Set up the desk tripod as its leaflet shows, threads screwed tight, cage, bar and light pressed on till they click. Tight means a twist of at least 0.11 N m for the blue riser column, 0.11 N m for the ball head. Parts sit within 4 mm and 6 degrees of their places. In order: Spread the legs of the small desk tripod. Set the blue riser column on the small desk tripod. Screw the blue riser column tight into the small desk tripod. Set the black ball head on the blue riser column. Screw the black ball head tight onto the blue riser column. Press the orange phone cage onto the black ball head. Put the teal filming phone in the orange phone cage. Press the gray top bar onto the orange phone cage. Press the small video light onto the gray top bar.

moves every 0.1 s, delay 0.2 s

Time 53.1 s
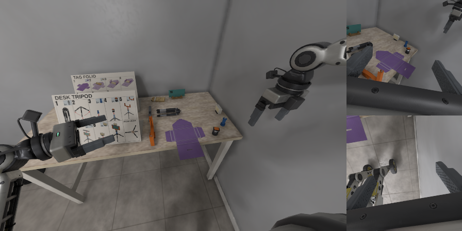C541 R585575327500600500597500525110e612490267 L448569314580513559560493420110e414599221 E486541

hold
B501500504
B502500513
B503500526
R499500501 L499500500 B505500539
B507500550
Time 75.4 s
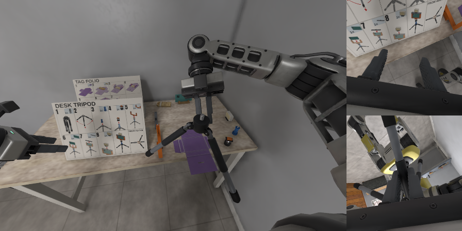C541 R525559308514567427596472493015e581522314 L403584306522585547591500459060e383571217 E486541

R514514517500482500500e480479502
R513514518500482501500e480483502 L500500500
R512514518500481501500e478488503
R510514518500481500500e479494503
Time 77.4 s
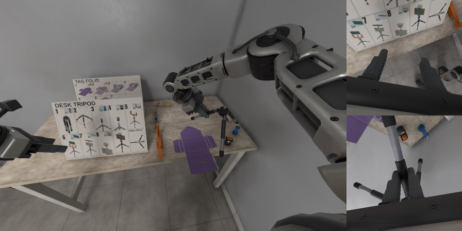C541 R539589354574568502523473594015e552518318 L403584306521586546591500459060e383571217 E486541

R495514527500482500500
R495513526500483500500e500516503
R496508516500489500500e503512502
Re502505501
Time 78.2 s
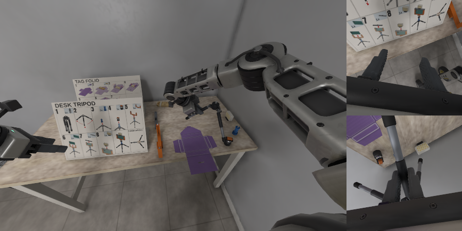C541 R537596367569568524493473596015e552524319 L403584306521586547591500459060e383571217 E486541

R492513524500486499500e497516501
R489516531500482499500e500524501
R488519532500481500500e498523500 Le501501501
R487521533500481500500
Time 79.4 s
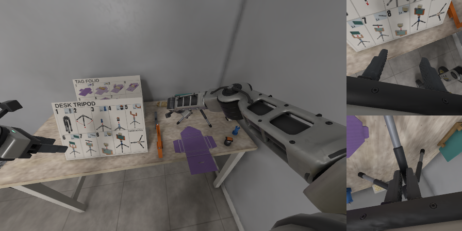C541 R524619395543567560439473574000e545547317 L403584306521586547591500459060e383571217 E486541

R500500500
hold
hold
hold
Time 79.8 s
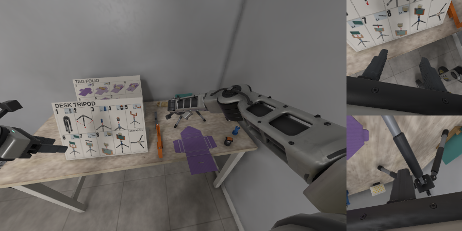C541 R524620395543567560438473574000e545547317 L403584306521586546591500459060e383571217 E486541

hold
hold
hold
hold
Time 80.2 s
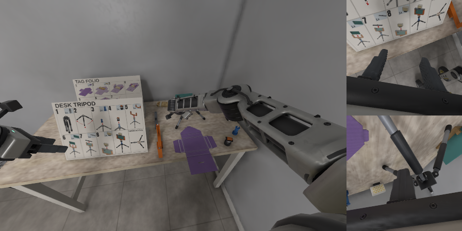C541 R524620395543567560438473574000e545547317 L403584306521586546591500459060e383571217 E486541

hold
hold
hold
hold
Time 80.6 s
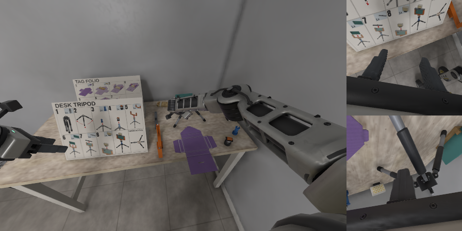C541 R524620395543567560438473574000e545547317 L403584306521586546591500459060e383571217 E486541

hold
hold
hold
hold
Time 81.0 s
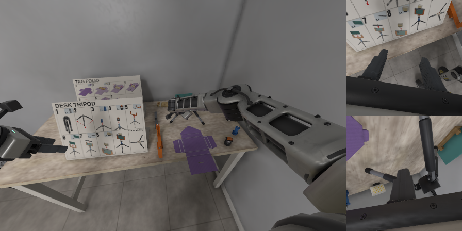C541 R524620395543567560438473574000e545547317 L403584306521586546591500459060e383571217 E486541

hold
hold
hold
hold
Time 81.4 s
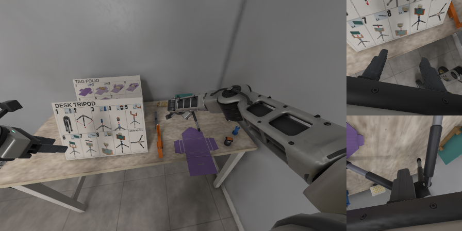C541 R524620395543567560438473574000e545547317 L403584306521586546591500459060e383571217 E486541

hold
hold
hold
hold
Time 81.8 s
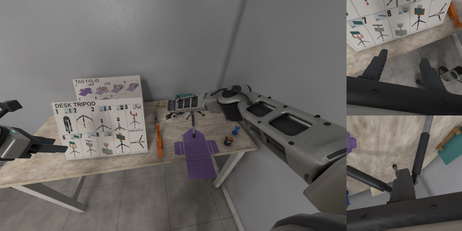C541 R524620395543567560438473574000e545547317 L403584306521586546591500459060e383571217 E486541

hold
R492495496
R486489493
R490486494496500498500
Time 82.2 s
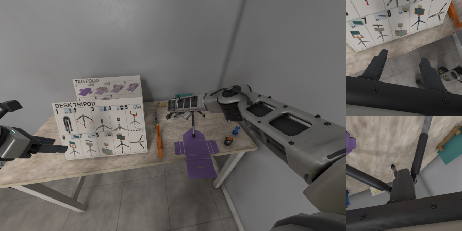C541 R523619394543567560438473574000e544546317 L403584306521586546591500459060e383571217 E486541

R501486498492501496540
R511485502490502495540
R518486504488503495540
R519487504488503495528
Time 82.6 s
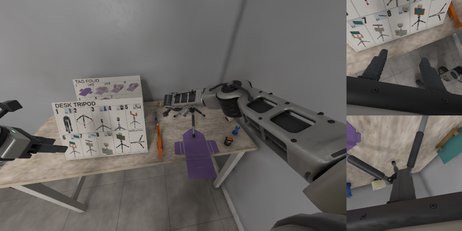C541 R524612393548571551439486578040e543543318 L403584306521586546591500459060e383571217 E486541

R517490504490502495500
R513498504493501497500
R508507503
R505511503499500499500
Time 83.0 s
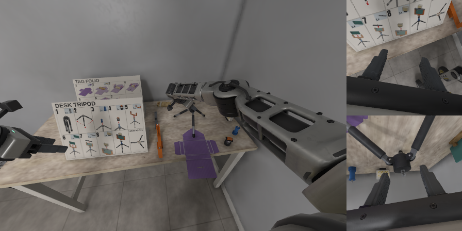C541 R530609395553575540440499580056e539544317 L403584306521586547591500459060e383571217 E486541

R504510502
R501506501
hold
hold
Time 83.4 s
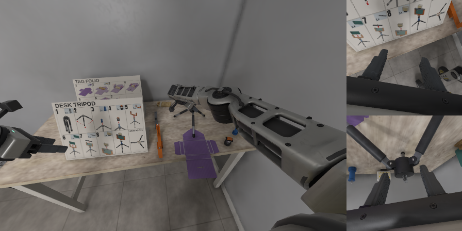C541 R532613396554574540440500580056e537548315 L403584306521586546591500459060e383571217 E486541

hold
R500500500501500500471
hold
hold
hold
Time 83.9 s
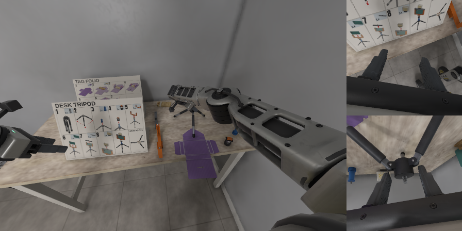C541 R532613396554574540440500580033e537548316 L403584306521586546591500459060e383571217 E486541

hold
R501500500500500500491
hold
hold
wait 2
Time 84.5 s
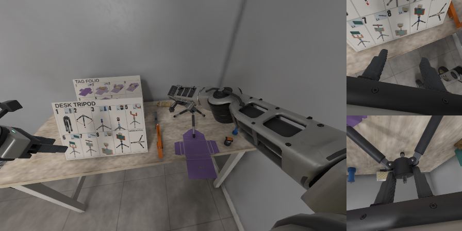C541 R532613396554574540440500580033e537548316 L403584306521586546591500459060e383571217 E486541

R500494501500499500500
R500489501500498500500
R500490502500494500500
R501495503500488500500
R501498503500485500500
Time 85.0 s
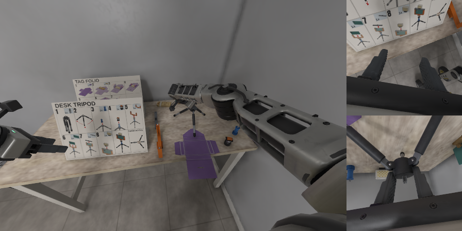C541 R532610397551574544435500576033e542544317 L403584306521586546591500459060e383571217 E486541

R502499503500483500500e526486505
R501500503500483500500
R501500503499483500500
R501500503499482500500
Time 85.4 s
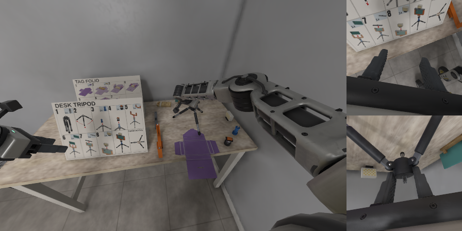C541 R532610398538574555418500557033e554538319 L403584306521586547591500459060e383571217 E486541

R501499503500482500500
R501499502500483500500
R501500502500483500500
R500499502500483500500
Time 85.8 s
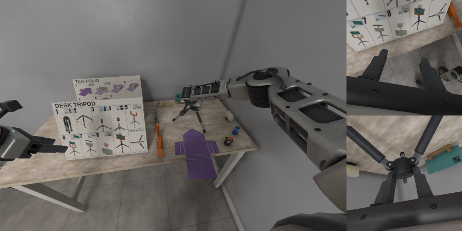C541 R533610399522574563405500533033e564536319 L403584306521586546591500459060e383571217 E486541

R500499502500483500500e518493496
R501499502500483500500
R501500501500485500500
R501502501500489500500e513505496
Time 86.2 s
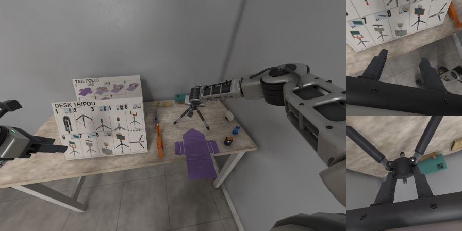C541 R533609400507575566401500510033e572533317 L403584306521586546591500459060e383571218 E486541

R500505500500494500500
R500507501
R499507500500499500500
R500504500
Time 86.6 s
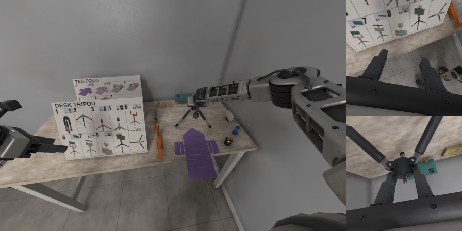C541 R533612400500575567400500499033e575535316 L403584306521586546591500459060e383571217 E486541

R501501500
hold
hold
R500501500500500500524
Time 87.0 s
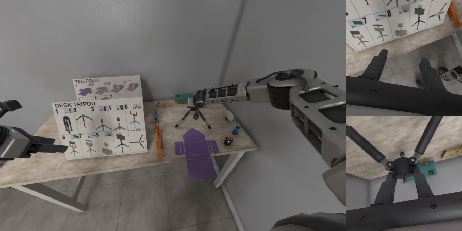C541 R533613400499574567400500498033e575536316 L403584306521586546591500459060e383571217 E486541

hold
hold
hold
hold
hold
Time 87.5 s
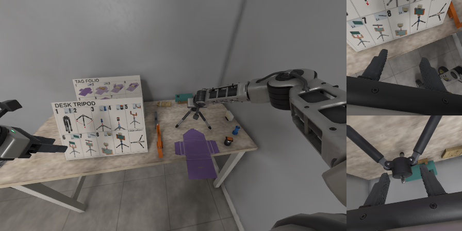C541 R533613400499574567400500498057e575536316 L403584306521586546591500459060e383571217 E486541

R500490491
R501478481500501500494
R505469474499503500500
R512467472498507500500
R526474480497512500500
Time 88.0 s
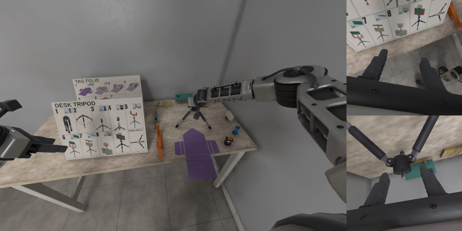C541 R534607395500574567400500499057e582530314 L403584306521586546591500459060e383571217 E486541

R540484490495516501500
R544494497494518501500
R542499499495518501500
R537503499495518501500
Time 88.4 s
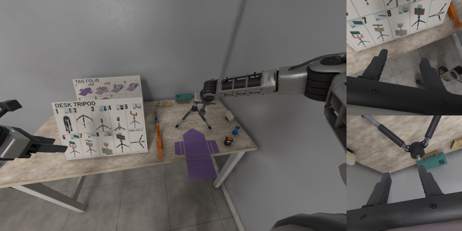C541 R547597388511578562402500519051e591526310 L403584306521586547591500459060e383571218 E486541

R534505498495518502500
R531506496495518502500
R529506495495518502500e500500500
R527507495496518503500
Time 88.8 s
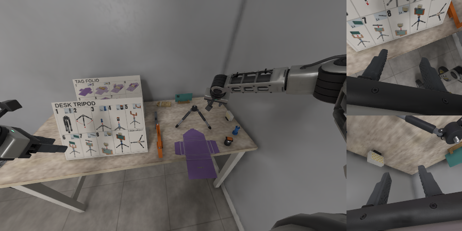C541 R563598387525583550410500544051e593527308 L403584306521586546591500459060e383571217 E486541

R525507494496518503500
R524509491496518503500
R522510490497518503500
R520511488497518504500
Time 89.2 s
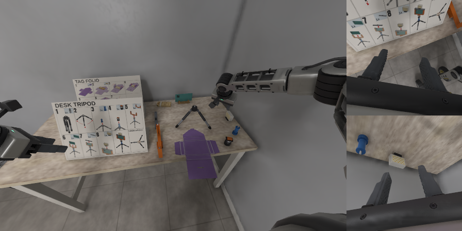C541 R575602384534587535428500570051e593528308 L403584306521586547591500459060e383571217 E486541

R519512487497517504500
R518515485497517504500
R517518482497518504500
R517523479498518504500e507506495
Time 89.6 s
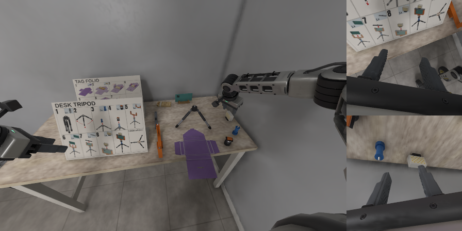C541 R584608378536591521449500586051e595531307 L403584306521586546591500459060e383571217 E486541

R515528479498517505500
R512528485498513504500
R509524492499509502500
R504514497500504501500
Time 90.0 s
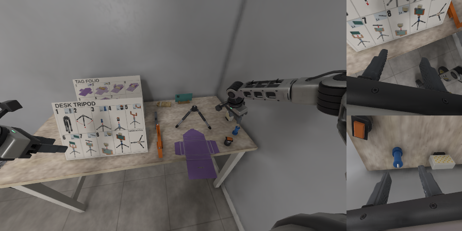C541 R590618371534593510470500595051e597535306 L403584306521586547591500459060e383571217 E486541

hold
hold
R503508501
R507518503
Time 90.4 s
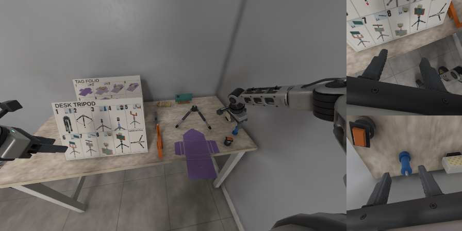C541 R592623369533594508476500597051e597537306 L403584306521586546591500459060e383571217 E486541

R510526503
R510530503
R510529503
R509525503
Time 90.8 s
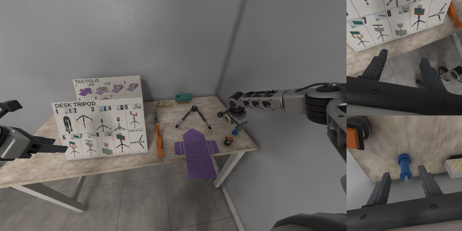C541 R596633371533594508476500597051e594543307 L403584306521586546591500459060e383571217 E486541

R507519502
R505514501
R502507500
R501502500
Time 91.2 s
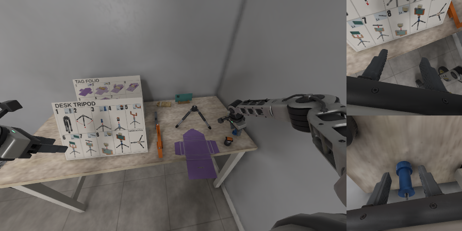C541 R599642372533594508475500597051e590550308 L403584306521586547591500459060e383571217 E486541

hold
R500500500500500500474
hold
hold
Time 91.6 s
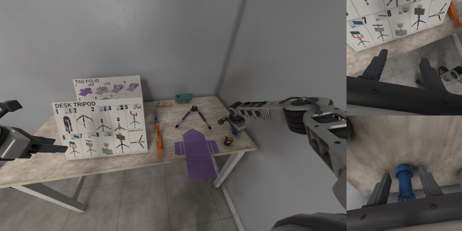C541 R599642372533594508475500597039e590550308 L403584306521586546591500459060e383571217 E486541

R500500500500500500492
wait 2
R500494500500500500504
R500489500e504489501
R500487500
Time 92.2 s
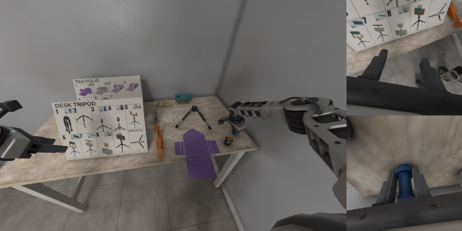C541 R599641371533594508475500597029e590550308 L403584306521586546591500459060e383571217 E486541

R500490500
R500494500
hold
hold
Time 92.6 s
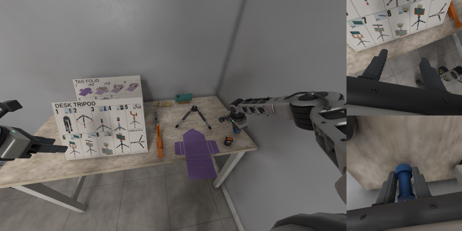C541 R599637372533594508475500597029e592546308 L403584306521586546591500459060e383571217 E486541

hold
B504500503
B515500511
B526500518
B529501519
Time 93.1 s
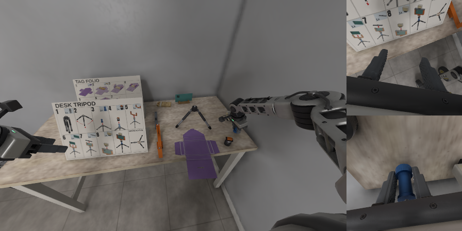C541 R599637372533594509475500597029e591546310 L403584306521586547591500459060e383571218 E486541

B519500513
hold
hold
hold
